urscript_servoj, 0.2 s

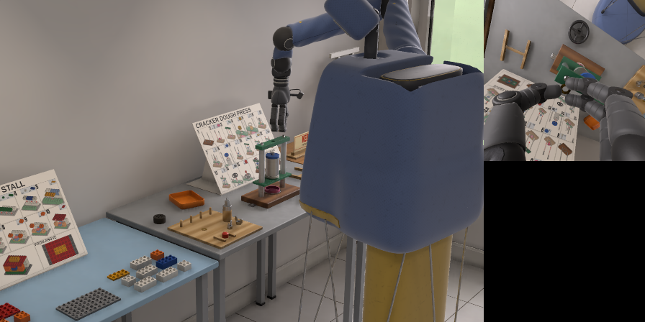R joints 122 44 -121 118 -72 16 38, 671 -254 992, -2 1 -100, -55 84 1, 5, tips 0 -16 159, 15 11 161, -15 12 160. Torso joints 652. Base. Camera -1340 1729 1815, 71 -63 -32, -66 -75 0
servoj([2.1250, 0.7648, -2.1183, 2.0626, -1.2600, 0.2879, 0.6546])
rq_move(247)
set_thumb([0.000, -0.016, 0.159])
set_index([0.015, 0.011, 0.161])
set_middle([-0.015, 0.012, 0.160])
set_torso([0.652])
set_base([0.000, 0.000, 0.0000])

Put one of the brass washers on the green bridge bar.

servoj([2.1262, 0.7639, -2.1206, 2.0716, -1.2667, 0.2820, 0.6608])
rq_move(255)
set_thumb([0.000, -0.011, 0.157])
set_index([0.015, 0.007, 0.159])
set_middle([-0.015, 0.009, 0.158])
set_base([0.000, 0.000, 0.0002])
